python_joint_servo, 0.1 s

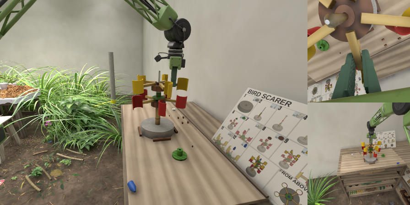R joints -4 39 84 0 58 -154, 936 58 251, -1 0 -100, 38 93 0, 14. Torso joints 591. Base. Camera 616 -593 413, 31 90 -32, 95 -32 3
arm.servo_j([-0.065, 0.674, 1.466, 0.006, 1.008, -2.693])
arm.gripper.move(0.014)
torso.move(0.591)
base.move(0.000, 0.000, 0.000)

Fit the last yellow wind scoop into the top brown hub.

arm.gripper.move(0.025)
